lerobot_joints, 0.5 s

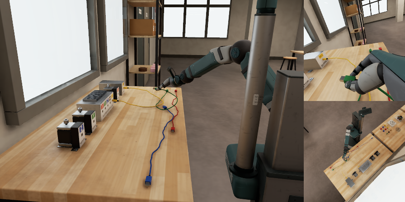R joints -43 38 83 -4 67, 599 548 98, 7 82 -57, 100 -8 0, 4, tips 16 33 125, 15 60 126, 7 45 63. Torso joints 476. Base. Camera -773 357 439, 94 16 -29, 17 -99 1
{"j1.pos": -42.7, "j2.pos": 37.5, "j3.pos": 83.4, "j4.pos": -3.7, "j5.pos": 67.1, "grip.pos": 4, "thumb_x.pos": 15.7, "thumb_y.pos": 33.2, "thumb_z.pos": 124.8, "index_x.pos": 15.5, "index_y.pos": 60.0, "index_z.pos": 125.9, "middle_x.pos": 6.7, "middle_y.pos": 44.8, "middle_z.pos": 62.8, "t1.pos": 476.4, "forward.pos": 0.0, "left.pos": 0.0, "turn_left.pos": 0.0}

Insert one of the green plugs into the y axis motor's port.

{"j1.pos": -42.7, "j2.pos": 37.4, "j3.pos": 83.7, "j4.pos": -3.9, "j5.pos": 67.0, "grip.pos": 0, "thumb_x.pos": 15.3, "thumb_y.pos": 41.5, "thumb_z.pos": 122.8, "index_x.pos": 17.0, "index_y.pos": 52.0, "index_z.pos": 123.9, "middle_x.pos": 6.7, "middle_y.pos": 44.7, "middle_z.pos": 63.5, "t1.pos": 476.4, "forward.pos": -18.1, "left.pos": 0.0, "turn_left.pos": 0.0}
